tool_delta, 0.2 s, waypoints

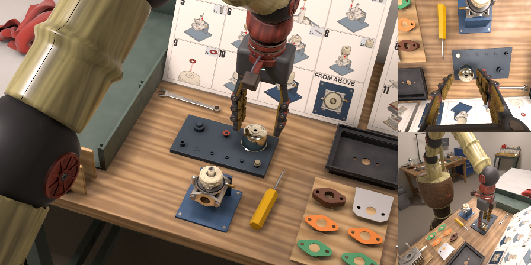R 129 874 889, 1 100 1, -94 0 34, 62. Base. Camera 947, 1 71 70, 100 -2 0

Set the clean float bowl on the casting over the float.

R499505523500500500499 B500501500
